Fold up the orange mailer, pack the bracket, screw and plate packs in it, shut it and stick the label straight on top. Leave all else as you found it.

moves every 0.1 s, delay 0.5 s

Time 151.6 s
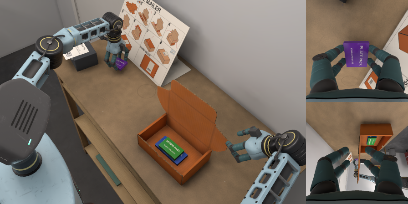C551 R566705373463576552424507436035t519474631i519526631m481526631r481474631e534680291 L458743508500600500557500582050t519532631i519465631m481466631r481533631e407678450

L500499497
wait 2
L499498498
Le505497499
hold
L499499498
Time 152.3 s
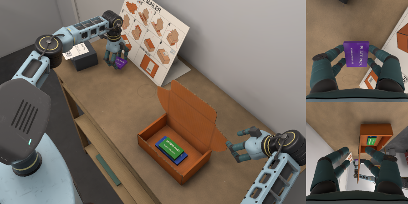C551 R566705373463576552424507436035t519474631i519526631m481526631r481474631e534680291 L458742508500600500557500582050t519532631i519465631m481466631r481533631e407678450

L499496495
L499483482
L499468466
L502464451500501500500
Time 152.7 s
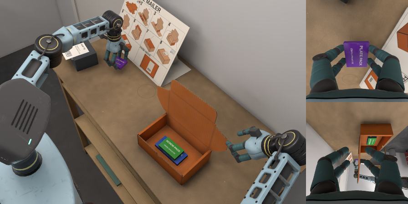C551 R566704373463576552424507436035t519474631i519526631m481526631r481474631e534680291 L458742508500600499557500582050t519532631i519465631m481466631r481533631e407677450

L507468442500503500500
L513478436500504500500
L518487433499505501500
L521493431499506500500
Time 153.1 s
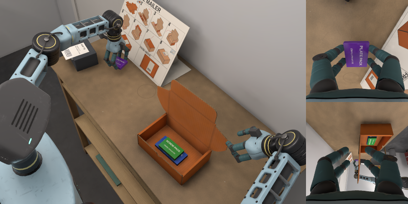C551 R566705373462576552424506436035t519474631i519526631m481526631r481474631e534680291 L458736501500600500557500582050t519532631i519465631m481466631r481533631e402674451

L522495431499506500500
L522495430499506500500e510491498
L521495430499506500500e516489497
L522496430499507500500
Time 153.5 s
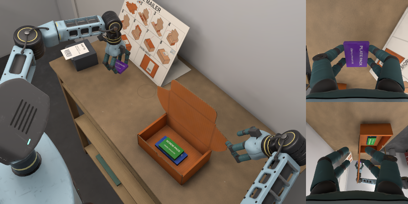C551 R566704373462576552424507436035t519474631i519526631m481526631r481474631e534680291 L462730484500600501560499580050t519532631i519465631m481466631r481533631e392669451

L522497431499507500500
L523496431499506500500
L525496432499506500500
L532497436
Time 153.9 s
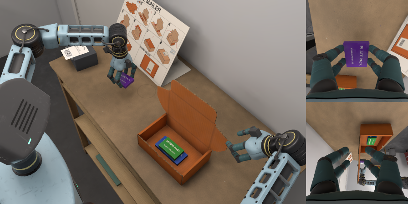C551 R566705373462576552424507436035t519474631i519526631m481526631r481474631e534680291 L470728461500600501566499575050t519532631i519465631m481466631r481533631e394666450

L540498441
L546499445e558494478
L549500446e559496473
L550500447e559498468
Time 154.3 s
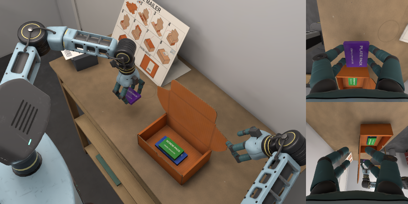C551 R566705373462576552424507436035t519474631i519526631m481526631r481474631e534680291 L478727439500600501571499570050t519532631i519465631m481466631r481533631e403663449

L550501447
L548507448
L544518451
L535533460
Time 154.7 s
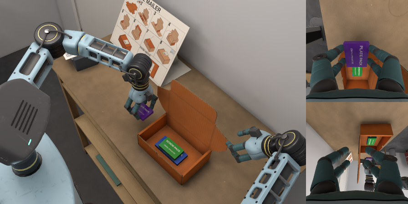C551 R566705373463576552424507436035t519474631i519526631m481526631r481474631e534680291 L495727419499600500572500569050t519532631i519465631m481466631r481533631e420661443

L525545471
L514545483
L506537492t500494499i500510499m500510499r500490498
L501522497t500498500i500503500m500503500r500497500
